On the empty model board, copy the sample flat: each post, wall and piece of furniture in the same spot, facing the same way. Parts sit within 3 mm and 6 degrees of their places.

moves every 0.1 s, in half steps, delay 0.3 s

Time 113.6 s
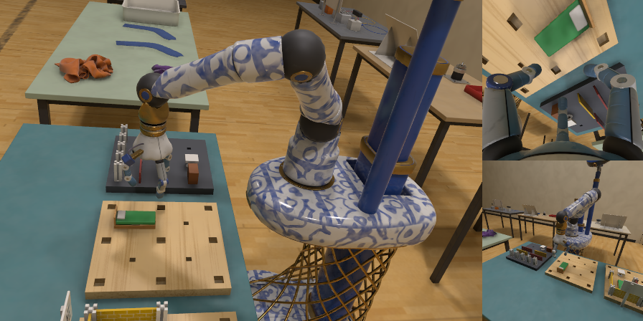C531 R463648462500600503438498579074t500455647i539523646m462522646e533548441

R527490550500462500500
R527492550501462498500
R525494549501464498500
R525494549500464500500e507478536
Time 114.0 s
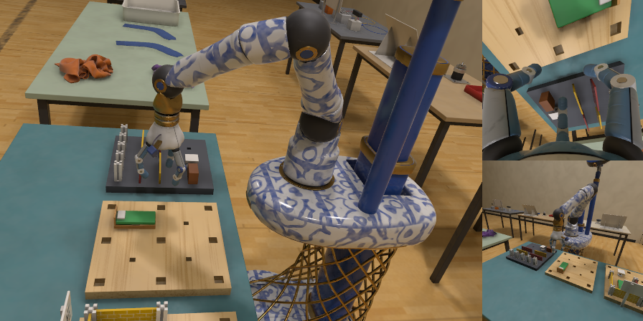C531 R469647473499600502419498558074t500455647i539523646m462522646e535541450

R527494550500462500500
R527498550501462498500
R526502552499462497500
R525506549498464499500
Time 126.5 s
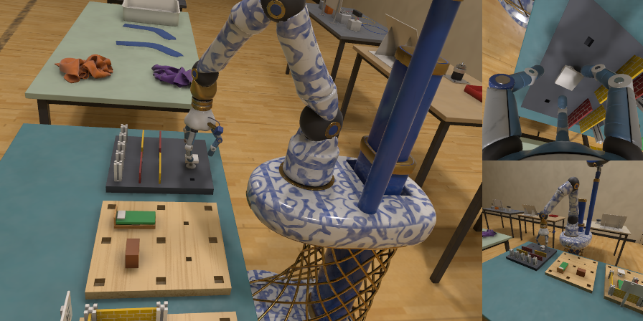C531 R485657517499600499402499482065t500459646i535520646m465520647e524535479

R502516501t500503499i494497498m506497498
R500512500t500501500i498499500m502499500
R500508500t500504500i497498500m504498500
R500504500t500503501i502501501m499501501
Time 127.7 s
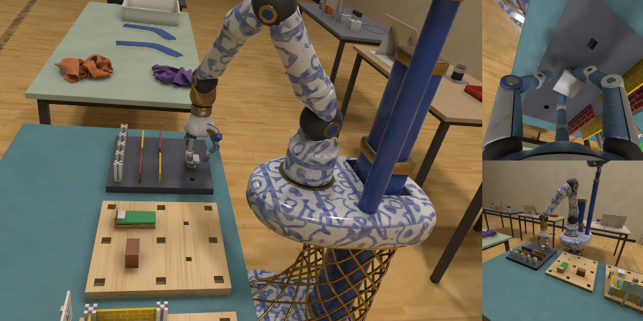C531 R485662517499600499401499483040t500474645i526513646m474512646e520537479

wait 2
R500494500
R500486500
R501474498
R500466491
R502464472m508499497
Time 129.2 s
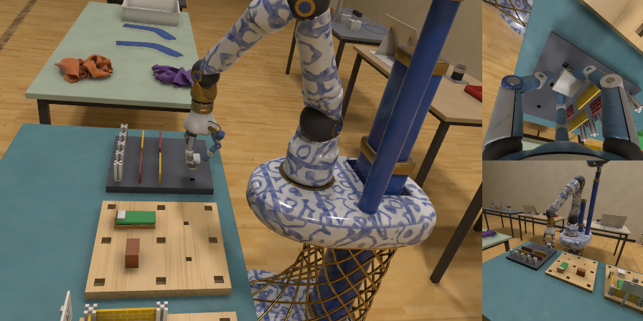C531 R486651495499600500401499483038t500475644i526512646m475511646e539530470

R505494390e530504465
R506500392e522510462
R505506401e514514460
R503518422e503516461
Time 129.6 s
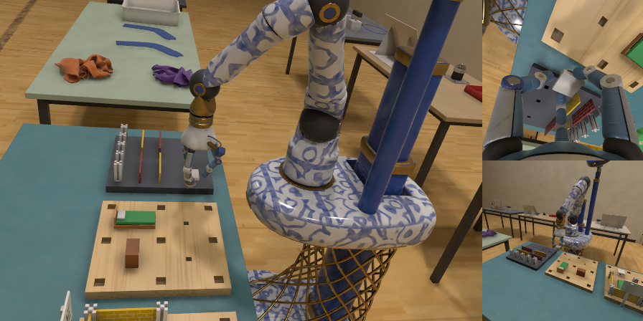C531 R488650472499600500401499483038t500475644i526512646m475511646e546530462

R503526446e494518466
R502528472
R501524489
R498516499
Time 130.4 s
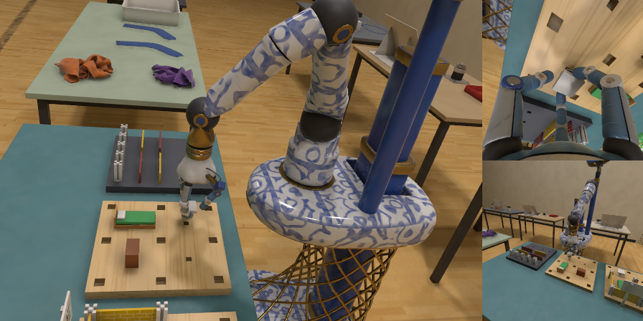C531 R489656450499600500401499483038t500475644i526512646m475511646e546536451

hold
hold
R500502500
hold
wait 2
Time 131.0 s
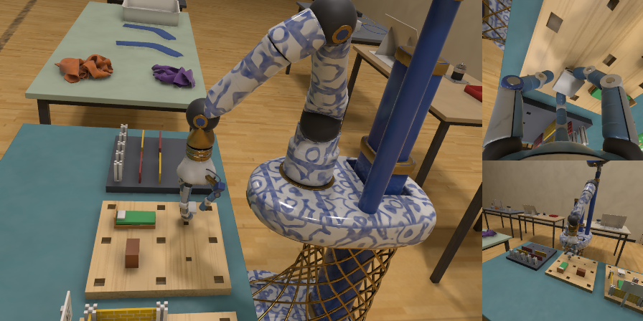C531 R489657450499600499401499483038t500475644i526512646m475511646e546536451

R499500502498498499500
R497504501496498498500
R498508499495498496500
R498510499
R500510500
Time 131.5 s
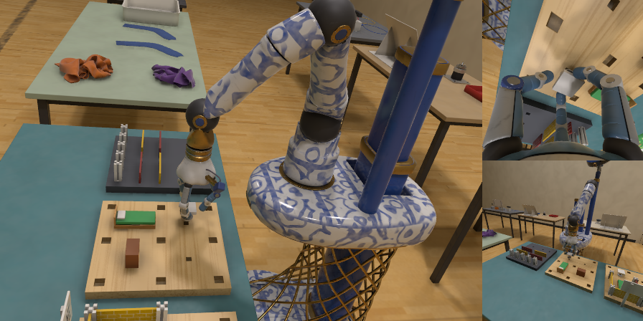C531 R489657450499600498402499482038t500475644i526512646m475511646e545536452

R500508500
R500508500
R500510500
R502510501
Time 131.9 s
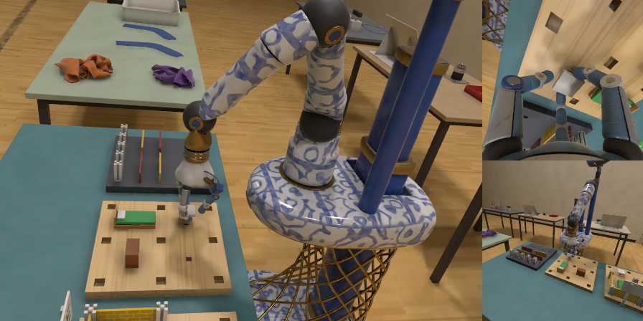C531 R489659450501600497402500482038t500475644i526512646m475511646e542537451

R500510500
R500506500
R500504500
hold
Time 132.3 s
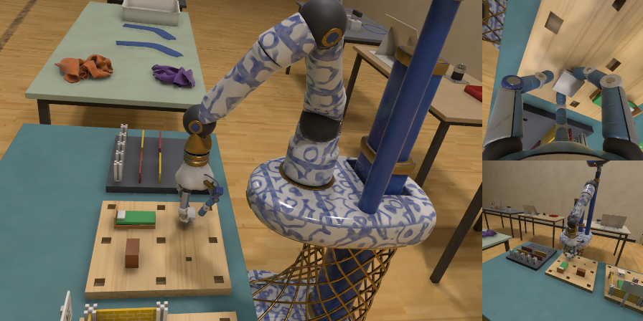C531 R489661450501600497402500482038t500475644i526512646m475511646e541538450

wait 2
Rt500498500i493500498m506500498
Rt500493502i499503500m500504500
Rt500486502i506507501m492508501
Rt500486502i509508501m490509501
Ri509508501m490508501
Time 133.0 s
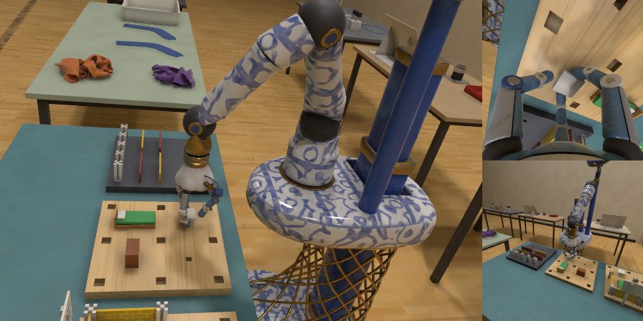C531 R489662450501600497402500482039t500474645i527512646m475511645e541538450

Ri505504500m495504500
Rm498501500
hold
hold
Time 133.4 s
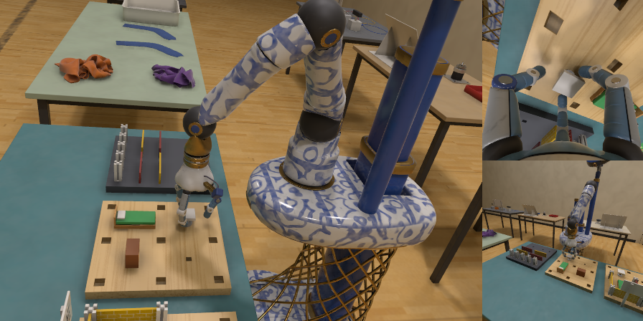C531 R489662450501600497402500482065t500460647i535520647m465520647e541538450

hold
R499490502t500501500i499499500m501500500
R496478503t500504499i495497499m505497499
R490464507t500503500i498499500m502499500
R478456514t500502500i498499500m502499500
R454458532502500501500t500505499i494496499m506497499
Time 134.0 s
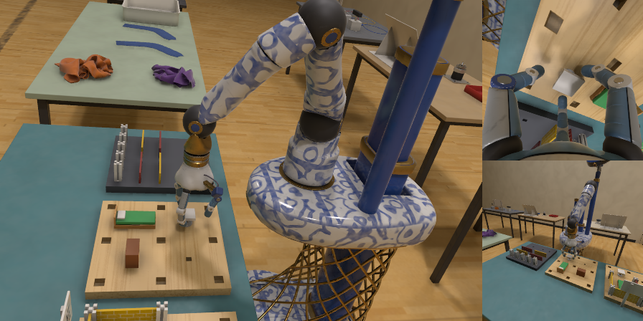C531 R488660450501600497402500482064t500460647i534520647m465520646e542537451

R433464548t500501500i498499500m501499500e472506507
R419472559i500500501e454516503
R413478563i502501501e441522503
R410482566e435526507
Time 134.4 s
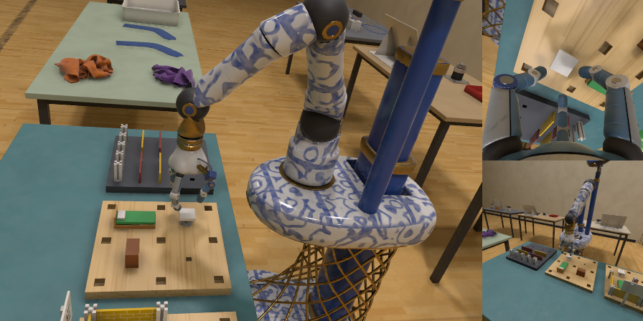C531 R480651457500600498402500482054t500465646i530517646m470518646e540536454

R407484567e433530511
R408484565
R410484566501500503500
R412490565
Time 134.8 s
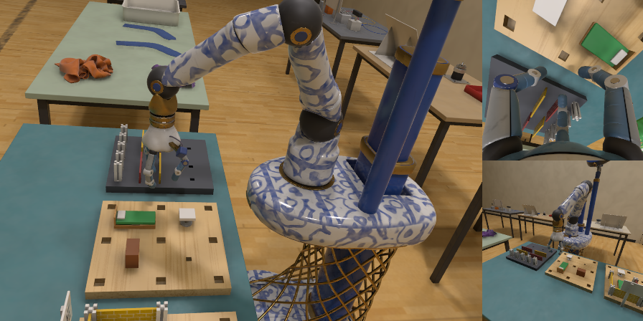C531 R461647470501600498402500482057t500463647i532518647m468518646e527541456

R417496560
R433510548501500503500
R453524533
R474530517
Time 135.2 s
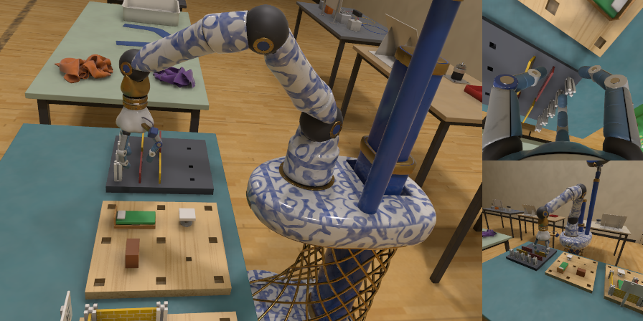C531 R442644484500600499402500482057t500463647i532518647m468518646e512549461

R490526507
R500516500
R503508499
hold
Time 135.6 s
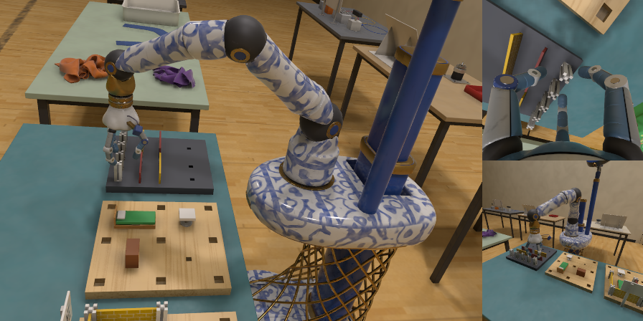C531 R436649489500600499402500482057t500463647i532518647m468518646e506554464

hold
R500500500
hold
Rt500503500i497498499m502499500
R499506502502502501500t500505500i495497499m504498500
R498514504t500505500i495497500e493514490
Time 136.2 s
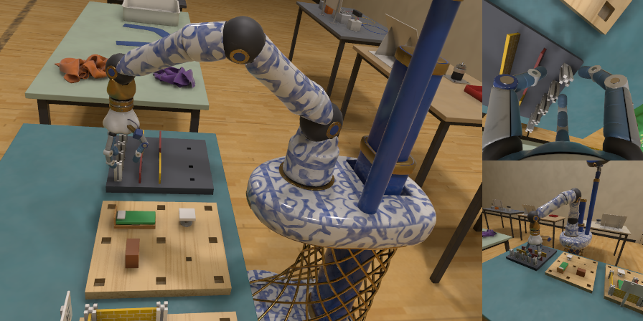C531 R436651489499600499402499482057t500463647i532518647m468518646e505555464

R498522504501502498500t500505500i496498500m504498500e491516491
R499526502t500505500i496498500m504498500
R499524502t500505500i496498500
R500518500t500505500i496498500m504498500
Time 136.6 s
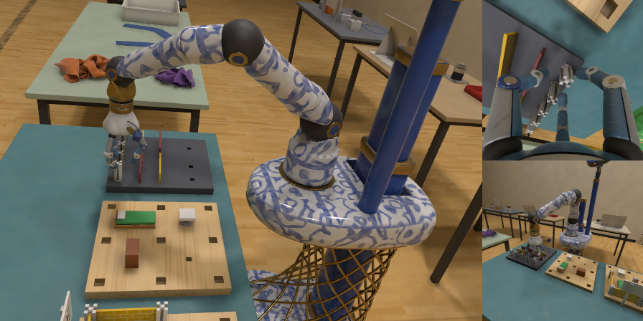C531 R436654489500600500401500483047t500469647i527515646m472516646e504557462

R500510500t500505500i496498500
R500506500t500505500i496498500m503498500
Rt500505500i496498500m503498500
Rt500505500i496498500m503498500
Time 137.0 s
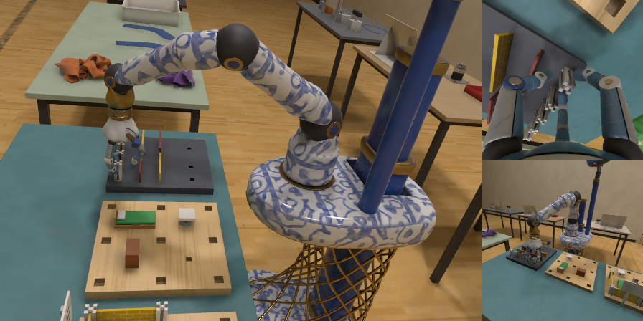C531 R435658489500600500401500483036t500475647i522513646m476514646e503559463

Rt500505500i496497500m503498500
Rt500505500i496497500m503498500
Rt500505500i496497500m504498500
Rt500505500i496498500
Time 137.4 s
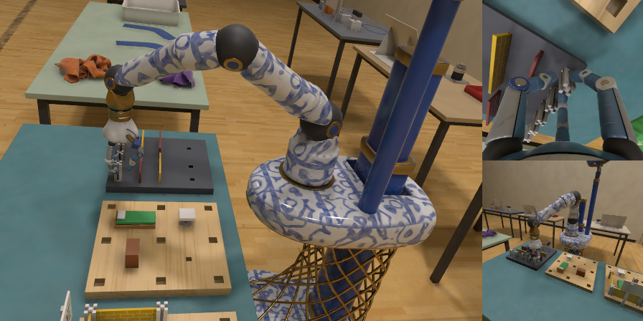C531 R435658489500600500401500483026t500482647i518511646m479512646e502559463

Rt500505500i496498500m504498500
Rt500505500i500501500m499501500
Rt500505500i500501499m499501500
Rt500505500i500501499
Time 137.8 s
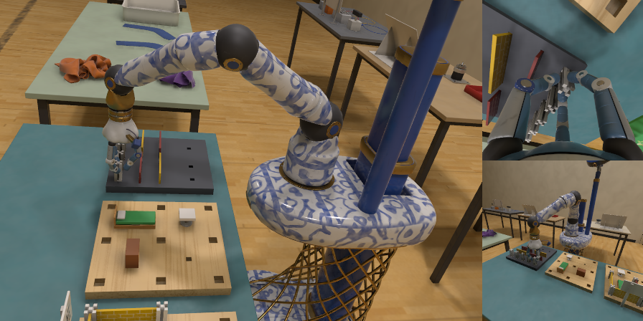C531 R435658489500600500401500483017t500488647i515508647m482510647e502559463

Rt500505500
Rt500504497i492495497m508496497
Rt500508494i486492493m514492493
hold
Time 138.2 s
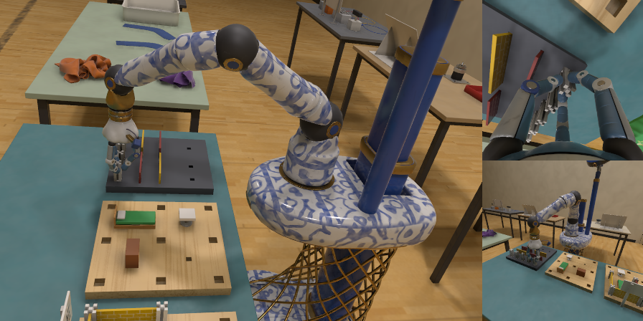C531 R435658489500600500401500483015t500494647i515509647m481511647e502559463

Rt500508495i486493492m513493493
Rm513494494
Rm514494494
Ri486493492m514493493
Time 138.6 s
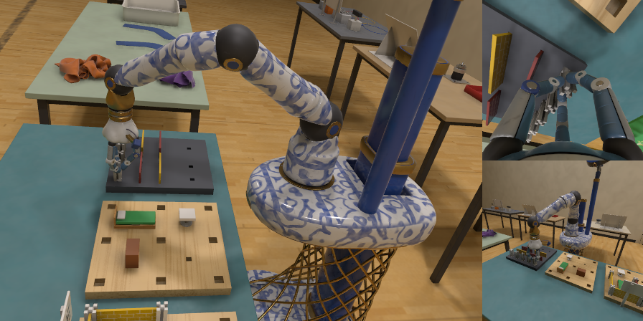C531 R435658489500600500401500483010t500495645i514507646m483509646e502559463

Rt500508495i485493492m515493493
R502494501t500509495
R502486501i484493491m516493492
R500474500
R499464497i483492491m516492492
R502456486m517492491
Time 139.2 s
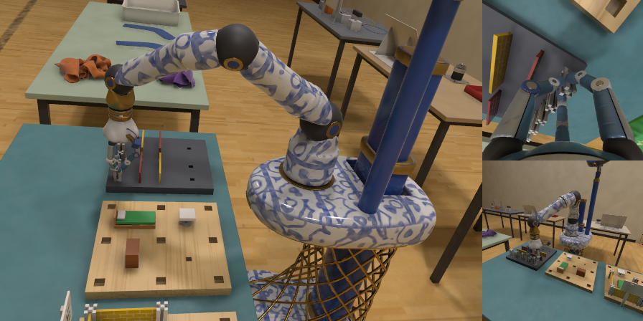C531 R436657489500600500401500483010t500495645i513507645m483509646e503558463

R505452469499500502500t500510494i483491490
R509456447
R512464428499500502500i482491489m518493491
R513474411m519493490e537490460
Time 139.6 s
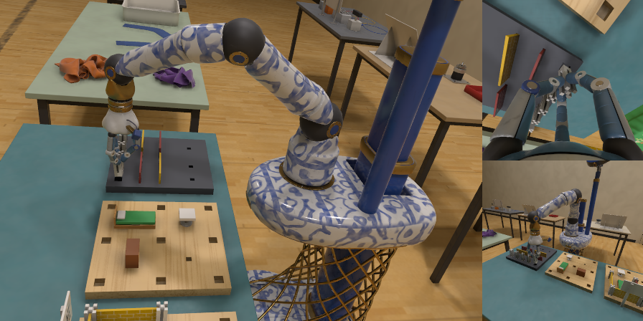C531 R436648486499600500401499483010t500495645i513507646m483508645e507554462

R516482399499500502500i481490489e537494453
R519492394t500511494
R519496394499500502500
R518502396
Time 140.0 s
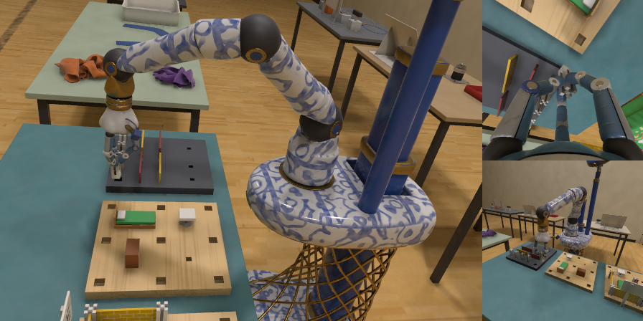C531 R438643471498600499401498483010t500495645i513507646m483508645e512551457

R517504393499500502500
R517506393499498502500e527516457
R519504394499498502500
R519506394499500502500
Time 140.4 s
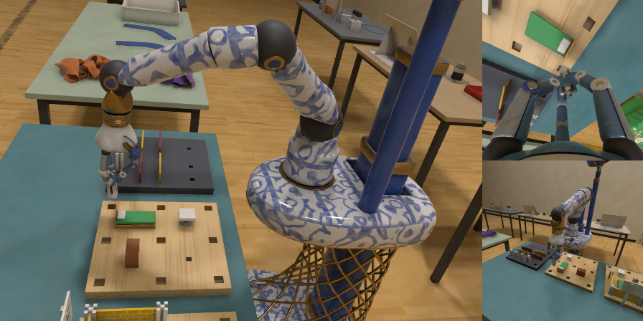C531 R443642446496600499401496483009t500496645i513507646m483508645e521552446

R518506396
R519506394498500504500t500510494i480490488m520493490
R518506396e517530464
R516512399e511538463
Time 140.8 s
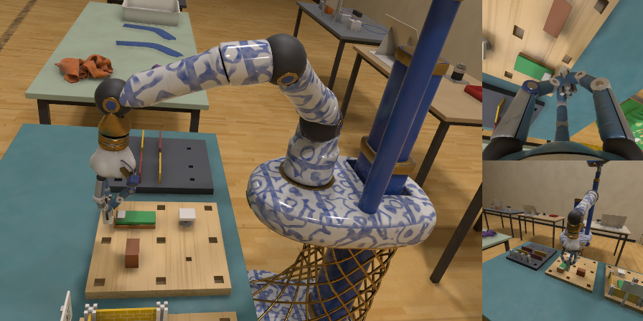C531 R446643424495600499402495483009t500496645i513507646m483508645e525556438

R515520407497500501500e506538468
R512526428
R509530451498498504500
R506528474
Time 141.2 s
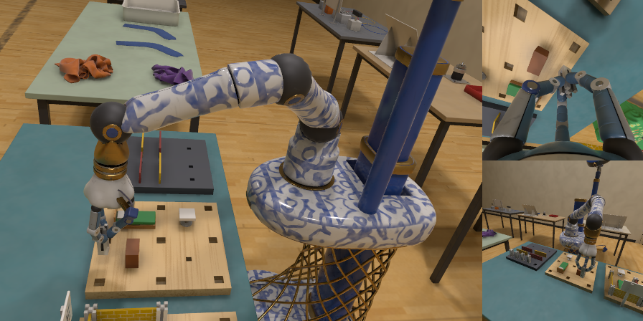C531 R450646402494600499402493483009t500496645i513507646m483508645e527564430

R502524490
R500516500
R499508502
R499502502
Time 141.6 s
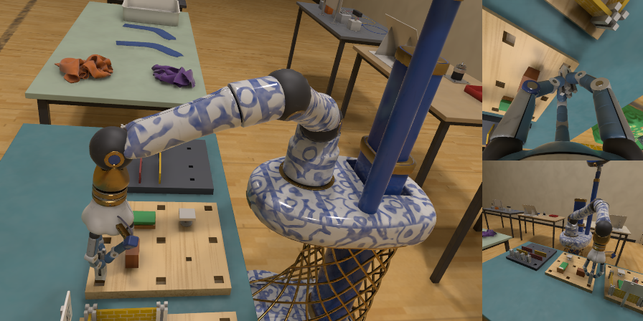C531 R451652395492600498402492482009t500496645i513507646m483508645e527568427

R499502502
hold
hold
Rt500509495i480489487
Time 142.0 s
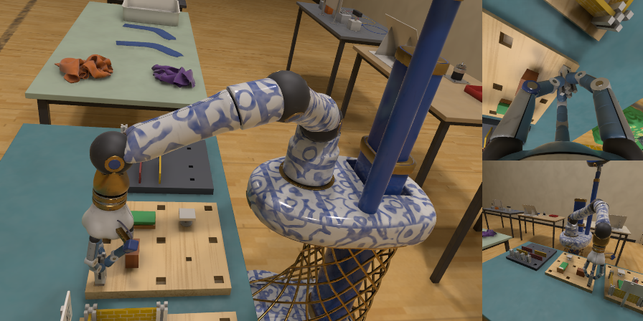C531 R451653395492600498402492482009t500496645i513507646m483508645e527569427

R500500500
hold
hold
hold
R499500502499498502500
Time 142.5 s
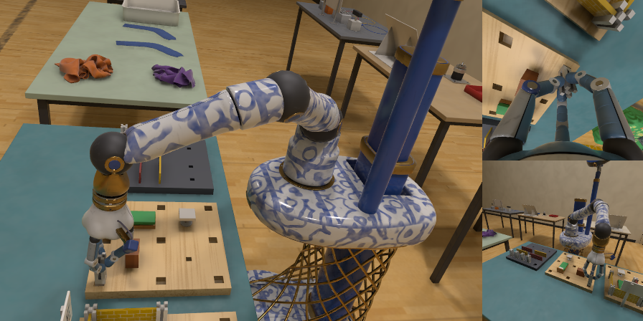C531 R451653395492600498402492482009t500495645i513506646m483508645e527569427

R496502503501492503500
R495504502501490503500
R496504503
R499504502499498502500
R500506500
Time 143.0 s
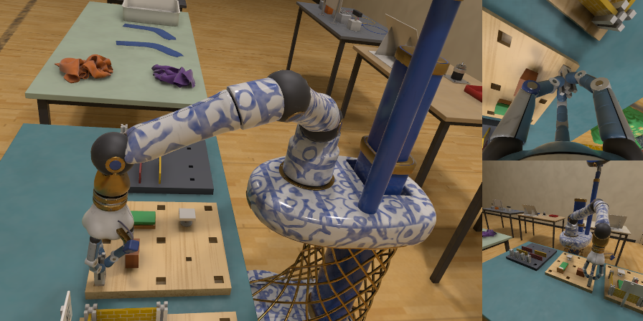C531 R450654396491600498403491479009t500495645i513506646m483508645e527568427

R500510500
R500510500
R502510501
R502510501
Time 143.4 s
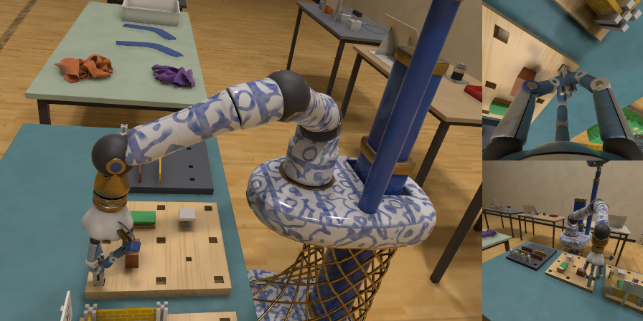C531 R450655396490599498403490477009t500495645i513506646m483508645e527569427

R500510500
R500508500
R500506500
R499504502t500508495i479490486
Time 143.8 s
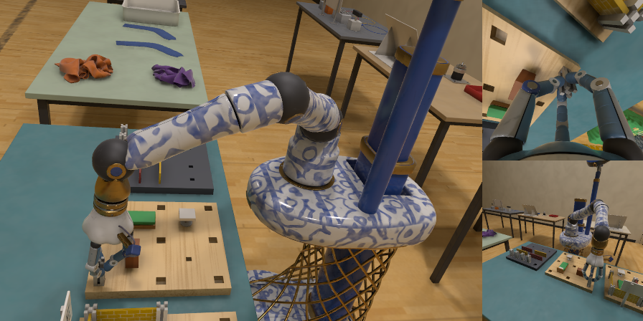C531 R450657396490599498403490477009t500495645i513506646m483508645e527570427

hold
R500502500
hold
hold
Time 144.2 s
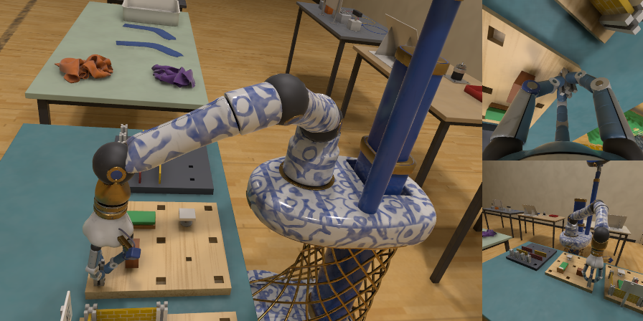C531 R450658396490599498403489477009t500495645i513506645m483508645e527570427

hold
Rt500504498i489495494m510496495
R500500500t500500501i499500500m501500500
Rt500499500i501500500m499501500
Rt500498500i501501500m499501500
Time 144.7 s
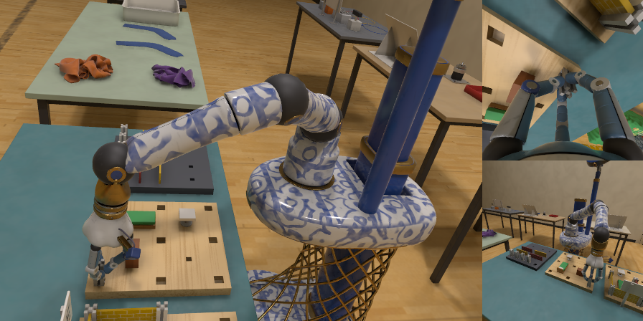C531 R450658396490599498403489477009t500495645i513506645m483508645e527570427

Rt500498499i501501499m499501500
Rt500497500i502501500m498501500
Rt500486500i508505500m492506500
R499492502t500480502i512508501m488509501
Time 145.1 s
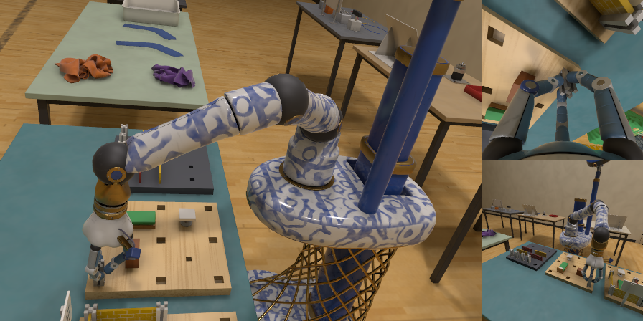C531 R450659396490599498403490477014t500493645i516507646m481509646e527570427

R499482502t500482501i510507501m490507501
R499468502i504504501m495503501
R500456504t500496500m501500500
R498452523m503499500
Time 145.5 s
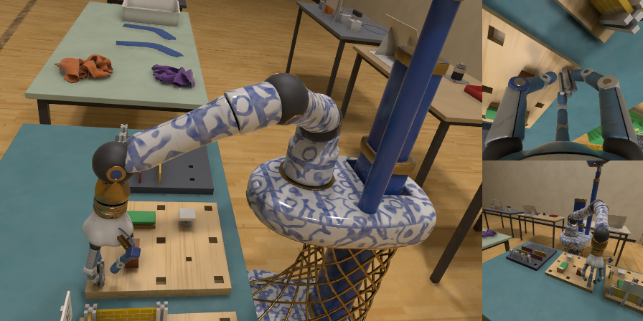C531 R450657396490599498403490477042t500474646i525514646m471516646e527569427

R492458549501502498500m504498500
R485468579502502496500e497468525
R482480600e493468530
R484488610502502496500e488466536
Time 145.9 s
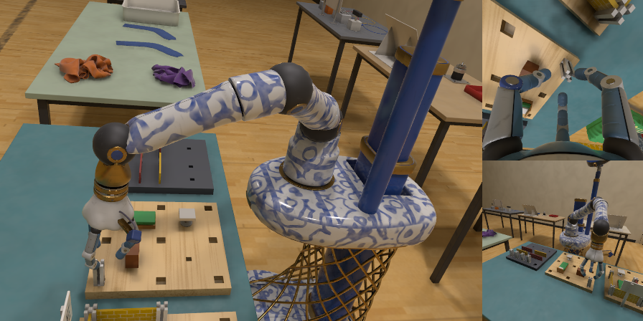C531 R449648401490599498403490478045t500471646i526515647m473516647e528563430

R482492613e484470539
R481492612501502498500e480474537
R481494611502502496500e478480538
R483494611e475484539
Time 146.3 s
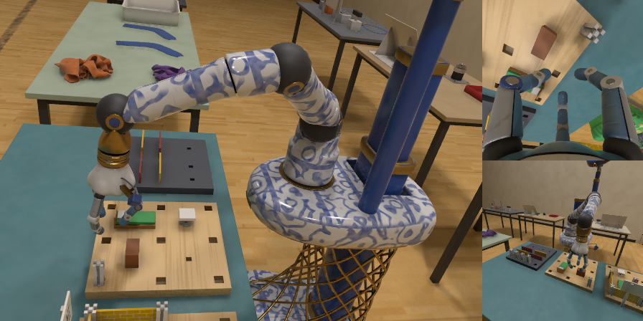C531 R446645423492600498403492479044t500471646i526515647m474515647e526556438

R483494611502502496500e475486539
R483494611e472488540
R481494612501502498500e470492541
R481496612501502498500e469496543
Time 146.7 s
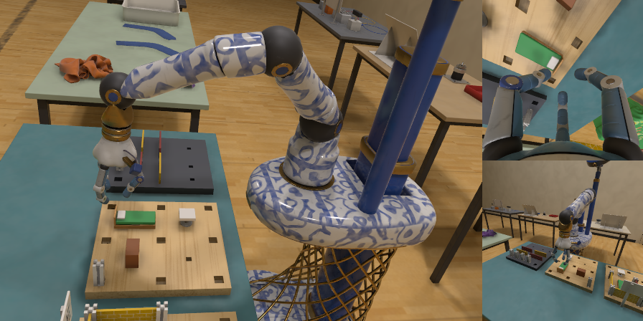C531 R442644444494600499402493479044t500471646i526515647m474515647e522553444

R483496611502502496500e466500544
R483494611e465502546
R483494611501502498500e465506547
R481500611501502498500e462510548
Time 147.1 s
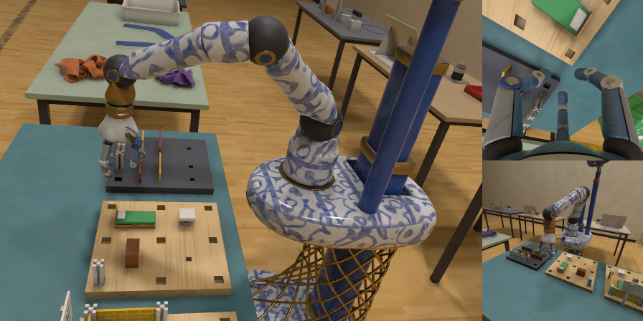C531 R439643467495600499402495481044t500471646i526515647m474515647e516551453

R481506606501502498500e460516548
R485516588e463520540
R491526566501500498500
R495530540501500498500
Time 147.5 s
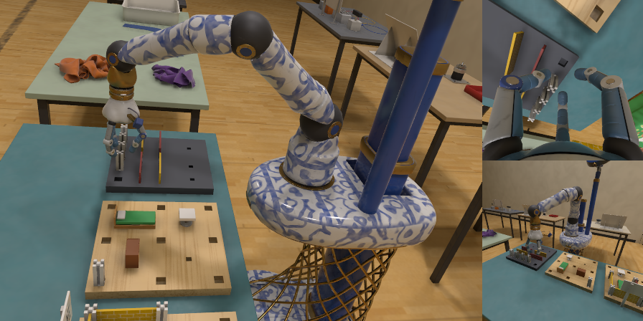C531 R435643493498600499402498482044t500471646i526515647m474515647e506553466

R497528516
R500520504
R503512499
R501506498
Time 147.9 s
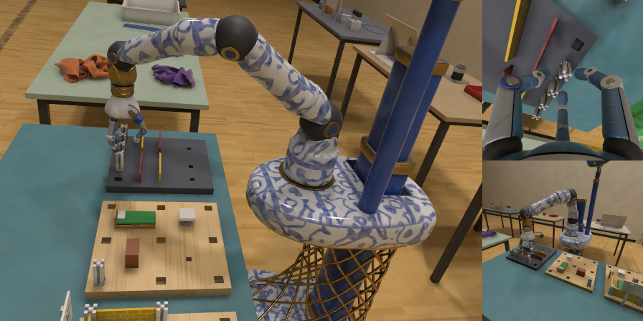C531 R433649503499600499402499482044t500471646i526515647m474515647e501557470

hold
hold
hold
R500506500500502500500t500504500i496498500m504498500
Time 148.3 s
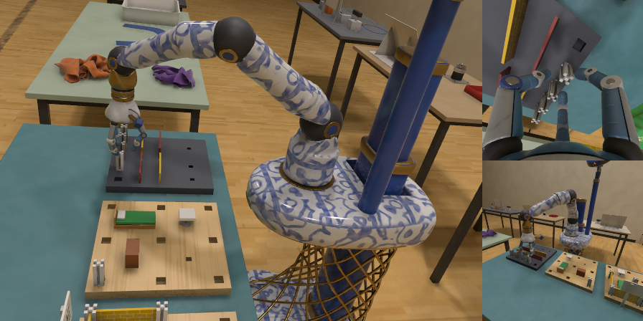C531 R433650503499600500402499482044t500471646i526515647m474515647e501557470

R500514500501502498500t500505500i495497500m504497500
R500522500m505497500
R501526498t500505500i495497500m505497500
R503524499t500505500i495497500m505497500
R502520501i495497500m505497500
